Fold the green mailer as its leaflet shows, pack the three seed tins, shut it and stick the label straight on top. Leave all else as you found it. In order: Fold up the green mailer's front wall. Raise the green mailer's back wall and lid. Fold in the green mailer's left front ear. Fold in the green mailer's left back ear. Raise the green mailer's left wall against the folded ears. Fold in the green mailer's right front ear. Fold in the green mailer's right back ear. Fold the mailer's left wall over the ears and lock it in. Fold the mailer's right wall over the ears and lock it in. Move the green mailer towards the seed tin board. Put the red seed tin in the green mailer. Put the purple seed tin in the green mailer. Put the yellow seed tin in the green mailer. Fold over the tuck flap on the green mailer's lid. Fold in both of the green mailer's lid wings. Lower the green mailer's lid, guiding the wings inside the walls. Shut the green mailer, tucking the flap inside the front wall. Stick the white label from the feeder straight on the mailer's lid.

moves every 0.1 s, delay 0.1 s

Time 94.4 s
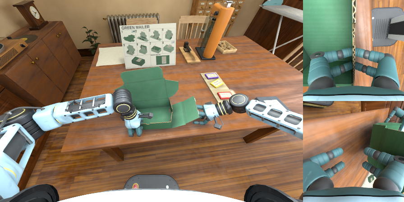C552 R552625324420561502439420502040t519472613i519528612m481528612r481472613e625561259 L486628310514599499497500400000t519506607i519494607m481494608r481506608e404574286 E500552

R490492500500500503500e499498504 L503509499501500513500
R491493500500500503500 L501509499
R493495499i500501500
hold
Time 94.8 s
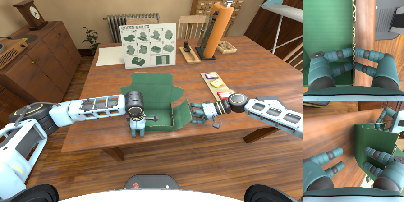C552 R548623324418557502443418502040t519472613i519528612m481528612r481472613e624561260 L487630310500600500497500400000t519506607i519494607m481494607r481506607e412575291 E500552

hold
hold
R486496501
R473493502
R463491502
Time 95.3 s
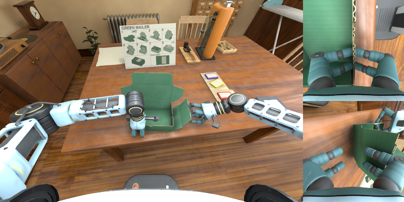C552 R547622325418557502443418502040t519472613i519528612m481528612r481472613e624561261 L487630311500600500497500400000t519506607i519494607m481494607r481506607e413574292 E500552

R461491503
R463493502500500498500
R466495501500501497500i500501501
R468497500500501496500e491500518
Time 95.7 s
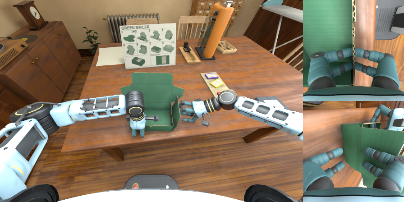C552 R535620326418558502442418502040t519472613i519528612m481528612r481472613e621562266 L487630311500600500497500400000t519506607i519494607m481494607r481506607e413574292 E500552

R470498500500500495500e490497520
R476501500500500490500i500503501
R484504500500500484500i500504502
R491507499499500479500i500504502m500501501
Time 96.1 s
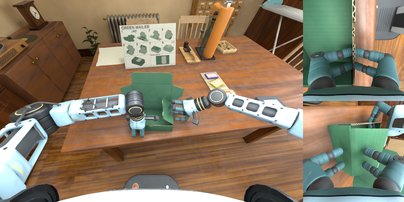C552 R525619326422562502438422502039t519472613i519526612m481528612r481472613e618562272 L486630311500600500497500400000t519506607i519493607m481494607r481506607e412574292 E500552

R494508499499500478500m500501501
R495509500499500477500
R496509500500500476500i500502501
R497510500499500475500
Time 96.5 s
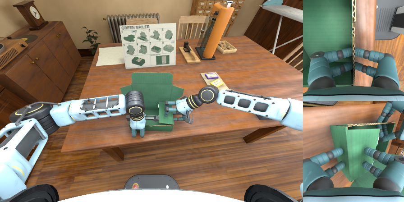C552 R523622326439579501421439502041t519472612i519529613m481528613r481472613e614558279 L487630311500600500497500400000t519506607i519493607m481494607r481506607e413574292 E500552

R497510500499500475500i500501500e475487528
R498511500499500475500i500500499e471486529
R499513499499500476500i500499499
R499515499499500475500
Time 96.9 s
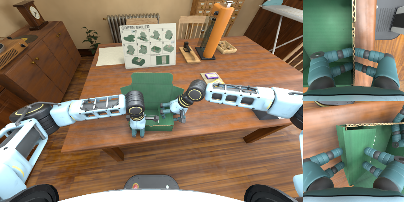C552 R523625326463593501407463503041t519472612i519529613m481528613r481472613e606554288 L487630311500600500497500400000t519506607i519493607m481494607r481506607e413574292 E500552

R499516499499500475500
R500516500499501475500
R500516499500500477500t500502499i500498499m500498499r500502499
R502512499500500484500t500506498i500491497m500491497r500509497
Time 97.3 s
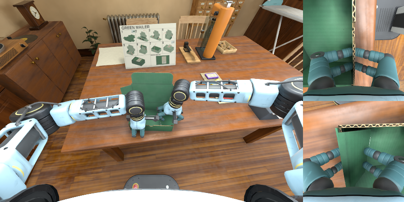C552 R523630326491600500400491503040t519472612i519528612m481528613r481472613e595551297 L487630310500600500497500400000t519506607i519493607m481494607r481506607e413574292 E500552

R503508499500500491500t500511495i500484493m500484493r500516493 Lt500490493m500517483r500483483
R504505499t500515492i500480489m500480489r500522488
R503504499t500514492i500483489m500482489r500521487
R502502499i500488493m500487492r500518488 L500504499
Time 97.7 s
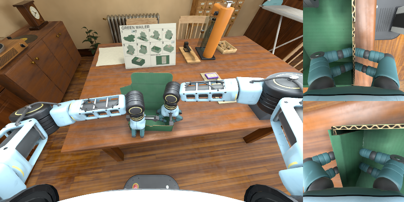C552 R525634326505600500400505503021t519479609i519516607m481517608r481480609e589551300 L486630310500600500497500400000t519506607i519493607m481494607r481506607e413574291 E500552

R502502499i500491496m500490495r500516490
R501501498t500506497i500494498m500493497r500513492
R501501498t500513491i500488492m500487491r500518486
R501502498t500513492i500489493
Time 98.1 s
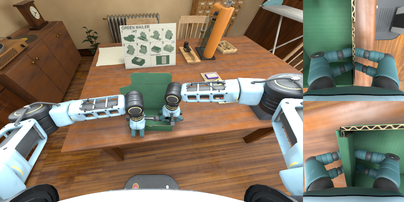C552 R527634326505600500400505503007t519485606i519508604m481509605r481487606e590552299 L486630310500600500497500400000t519506607i519493607m481494607r481506607e412574291 E500552

R502502498t500512492i500489493m500488492r500517487
R503502498
R503503498
R503503498m500488491
